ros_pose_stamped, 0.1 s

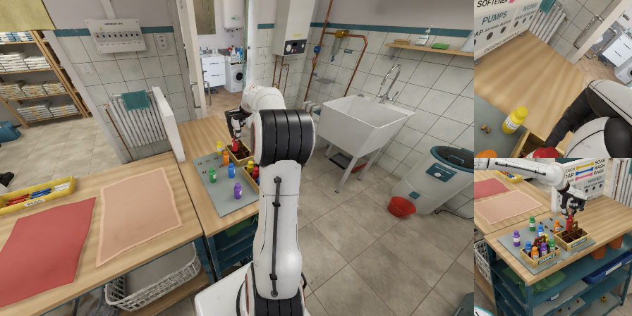R 704 -227 162, -1 0 -100, 100 0 -1, 7, tips 22 46 176, 23 84 178, 10 64 89, -15 61 80, -31 59 72. Base. Camera 17 116 670, 67 -35 -65, -46 -89 0
pose: {position: {x: 0.7039, y: -0.2268, z: 0.1620}, orientation: {x: -0.707, y: -0.707, z: 0.002, w: 0.002}}
gripper: {position: 0.0072}
thumb: {thumb_x: 0.0218, thumb_y: 0.0455, thumb_z: 0.1759}
index: {index_x: 0.0226, index_y: 0.0841, index_z: 0.1778}
middle: {middle_x: 0.0097, middle_y: 0.0639, middle_z: 0.0890}
ring: {ring_x: -0.0146, ring_y: 0.0606, ring_z: 0.0797}
little: {little_x: -0.0311, little_y: 0.0591, little_z: 0.0720}
base: {forward: 0.0000, left: 0.0000, turn_left: 0.000}

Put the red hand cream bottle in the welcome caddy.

pose: {position: {x: 0.7010, y: -0.2275, z: 0.1415}, orientation: {x: -0.707, y: -0.707, z: 0.002, w: -0.009}}
gripper: {position: 0.0000}
thumb: {thumb_x: 0.0235, thumb_y: 0.0584, thumb_z: 0.1722}
index: {index_x: 0.0246, index_y: 0.0711, index_z: 0.1735}
middle: {middle_x: 0.0096, middle_y: 0.0640, middle_z: 0.0889}
ring: {ring_x: -0.0148, ring_y: 0.0605, ring_z: 0.0799}
little: {little_x: -0.0305, little_y: 0.0590, little_z: 0.0719}
